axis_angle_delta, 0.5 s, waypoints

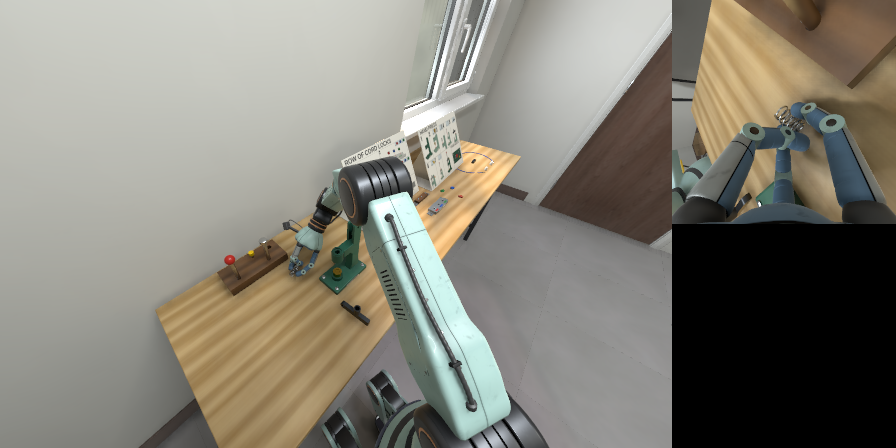R 499 14 29, -15 69 -71, 16 -69 -71, 23, tips 0 22 120, 17 8 151, -17 8 150. Base. Head -35 42. Camera 52 162 640, 60 -43 -67, -58 -82 0

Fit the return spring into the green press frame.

position: -2.7 -2.1 8.8; rotation: -0.99 -0.10 -0.06 31.0; gripper: 0.9; thumb: 0.0 0.0 -0.1; index: -0.3 -0.1 -0.1; middle: 0.3 -0.1 -0.1
base: 0.0 0.0 0.0
head: 0.1 0.0
